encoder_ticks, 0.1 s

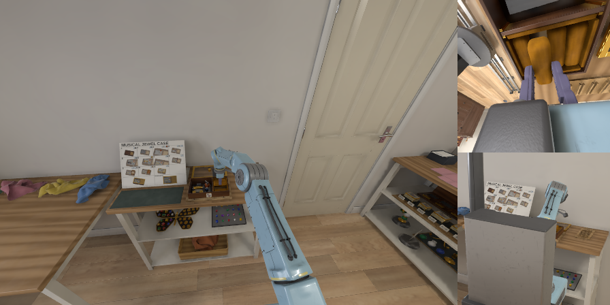R joints -6 65 18 50 -40 80 -92, 734 159 892, -1 1 -100, 100 0 -1, 26. Torso joints 524. Base. Camera 29 176 1534, 85 -8 -52, -10 -100 0
1977,2787,2257,2613,1592,2960,1003,26,524,0,0,2048

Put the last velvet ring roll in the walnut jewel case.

1977,2792,2257,2611,1593,2955,1004,18,524,0,0,2048
